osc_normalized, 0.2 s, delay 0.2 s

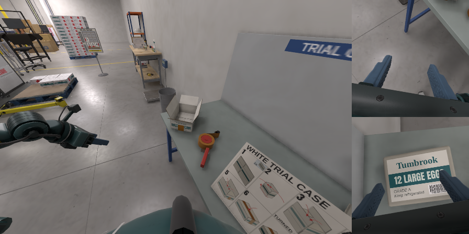R 231 -727 164, -43 -28 -86, -56 83 1, 100. L 429 337 292, 52 -24 -82, -42 -91 0, 66. Base. Camera 115 3 667, 79 3 -62, 4 -100 0

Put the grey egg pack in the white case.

[-0.019, 0.045, -0.210, 0.000, 0.000, -0.014, -0.82, 0.000, 0.000, 0.000, 0.000, 0.000, 0.000, -0.20, -0.002, -0.001, 0.000]
